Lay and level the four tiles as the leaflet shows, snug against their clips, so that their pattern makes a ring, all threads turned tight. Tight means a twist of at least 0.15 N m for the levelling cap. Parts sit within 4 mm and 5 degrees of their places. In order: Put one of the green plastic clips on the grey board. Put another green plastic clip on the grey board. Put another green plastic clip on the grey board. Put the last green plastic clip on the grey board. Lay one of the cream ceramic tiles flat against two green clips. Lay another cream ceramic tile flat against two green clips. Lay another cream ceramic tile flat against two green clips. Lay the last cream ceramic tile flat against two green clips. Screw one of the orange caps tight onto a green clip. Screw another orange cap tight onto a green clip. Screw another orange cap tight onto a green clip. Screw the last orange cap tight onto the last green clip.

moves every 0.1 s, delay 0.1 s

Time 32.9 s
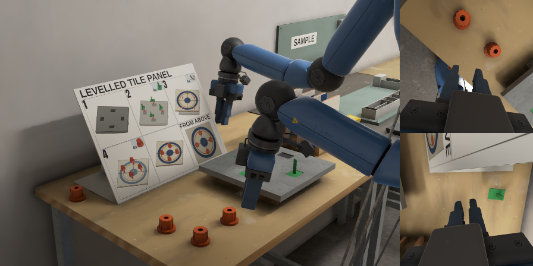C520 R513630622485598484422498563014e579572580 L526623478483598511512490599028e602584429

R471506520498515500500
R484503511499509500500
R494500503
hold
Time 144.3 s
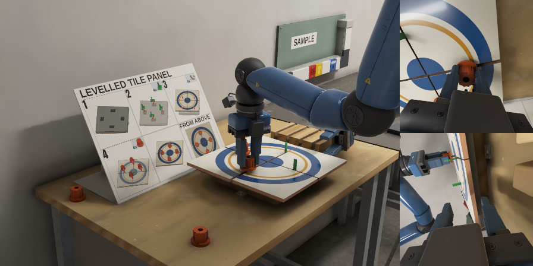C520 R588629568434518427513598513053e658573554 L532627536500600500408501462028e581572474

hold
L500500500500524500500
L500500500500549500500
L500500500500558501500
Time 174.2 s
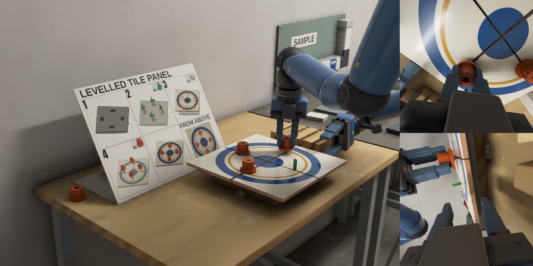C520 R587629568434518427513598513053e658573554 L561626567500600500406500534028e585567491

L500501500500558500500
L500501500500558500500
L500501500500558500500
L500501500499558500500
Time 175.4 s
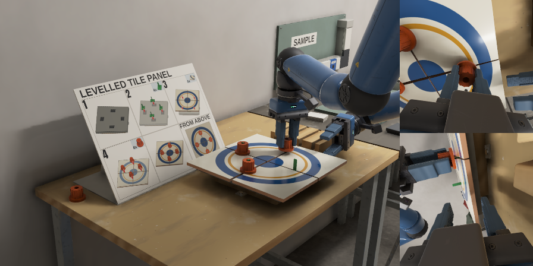C520 R588629568434518427513598513053e658573554 L561626567500600500599500511028e585567491

L500501500500558500500
L500501500500559500500
L500501500500559500500
L500501500500558500500
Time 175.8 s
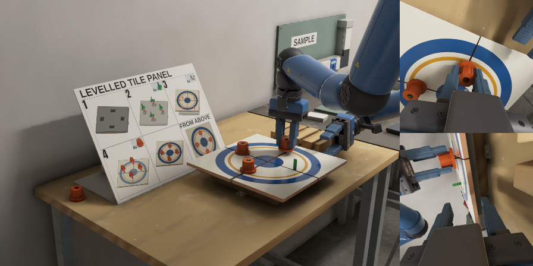C520 R588629568434518427513598513053e658573554 L561627567500600500571500429028e584567491

L500501500500558500500
L500501500500558500500
L500501500500558500500
L500501500500558500500
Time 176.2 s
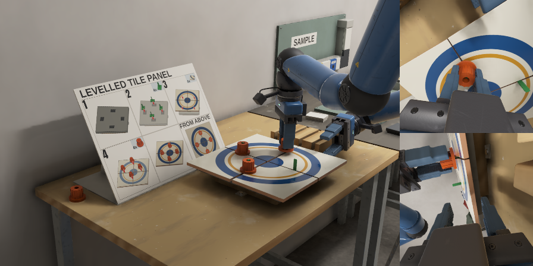C520 R588629568434518427513598513053e658573554 L561627567500600500490500401028e584567491

L500501500500558500500
L500501500500558500500
L500501500500555500517
L500501500500535500500
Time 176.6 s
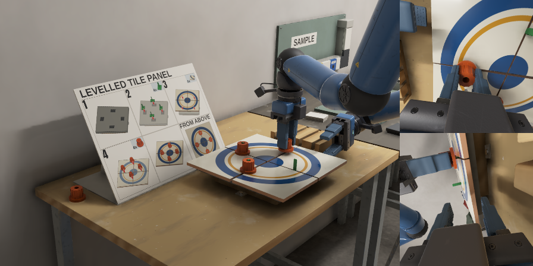C520 R588629568434518427513598513053e658573554 L561627567500600500417500444028e585567491

L500501500500509500500
L500501500500478500500
L500500500500453500500
L500499500501443500500
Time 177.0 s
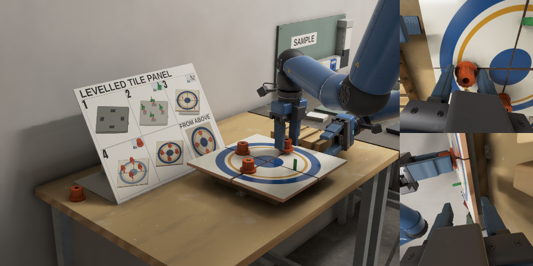C520 R587629568434518427513598513053e658573554 L561627567500600500434500425045e585567491

L500499500501442500500
L500499500500442500500
L500499500500441500500
L501500500500441500500
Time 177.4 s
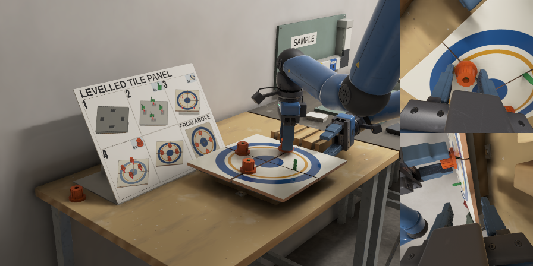C520 R587629568434518427513598513053e658573554 L561627567500600500518500402045e585568491

L501500500500442500500
L500500500500442500500
L500500500500442500500
L500500499500441500500
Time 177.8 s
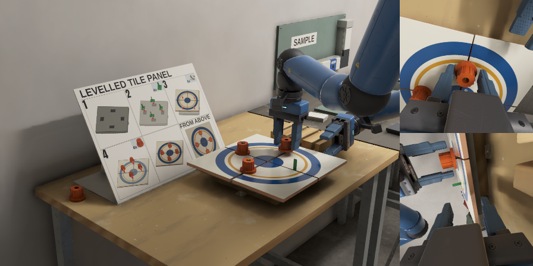C520 R587629568434518427513598513053e658573554 L561627567500600500588500452045e585567491

L500499499500441500500
L500499500500442500500
L500500500500442500500
L500500500500442500500
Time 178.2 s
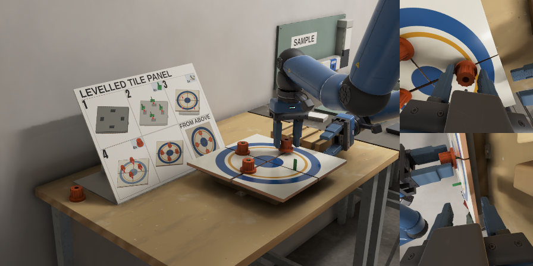C520 R587629568434518427513598513053e658573554 L561627567500600500592500539045e585567491

L500500500500442500500
L500500500500441500500
L500500500500441500500
L500499500501442500500
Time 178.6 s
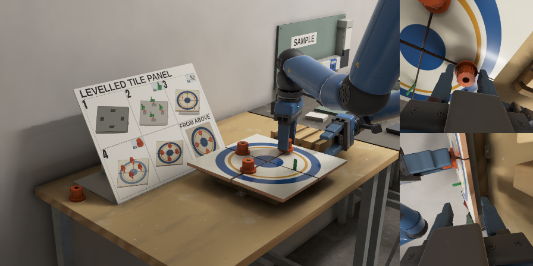C520 R587629568434518427513598513053e658573554 L561627567500600499527501596045e585567491

L500499500501442500500
L500500499500441500500
L500500500500441500500
L500500500500442500500
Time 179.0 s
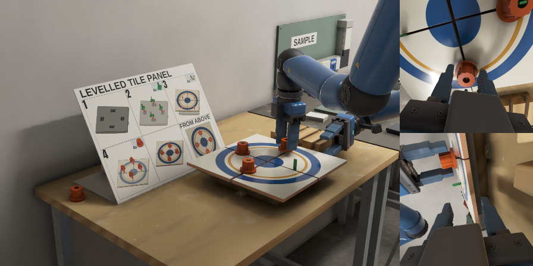C520 R587629568434518427513598513053e658573554 L561627567500600500441500581045e585567491

L501500500500442500460
L500500500500441500460
L500499500500445500460
L500499500500467500500
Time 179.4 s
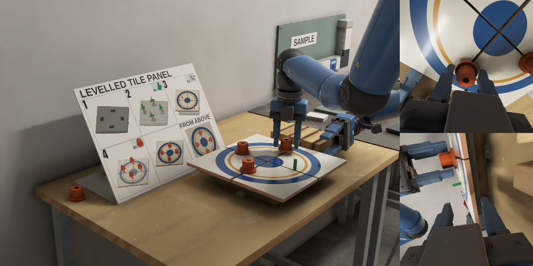C520 R587629568434518427513598513053e658573554 L561627567500600500400500507031e584567491

L500500500500489500469
hold
hold
hold
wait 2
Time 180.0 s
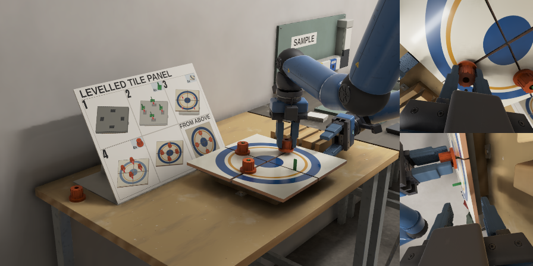C520 R588629568434518427513598513053e658573554 L561627567500600500400500497028e584567491

hold
L500500500500525500500
L500500500500550500500
L500500500500557500500
L500500500500558500500
